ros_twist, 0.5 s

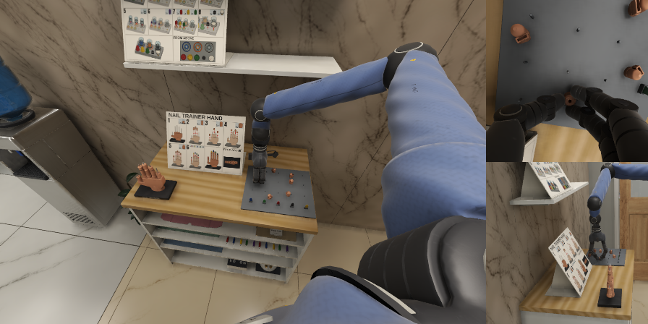R 666 -383 36, -7 3 -100, -91 41 7, 3, tips 0 -14 176, 15 14 178, -15 8 177. Head -26 43. Camera 131 -44 746, 65 -31 -69, -43 -90 0

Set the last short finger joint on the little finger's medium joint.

twist: {linear: {x: 0.000, y: 0.000, z: 0.014}, angular: {x: 0.00, y: 0.00, z: 0.00}}
gripper: {position: 0.000}
thumb: {thumb_x: 0.000, thumb_y: 0.000, thumb_z: 0.000}
index: {index_x: 0.000, index_y: 0.000, index_z: 0.000}
middle: {middle_x: 0.000, middle_y: 0.000, middle_z: 0.000}
head: {pan: 0.00, tilt: 0.00}
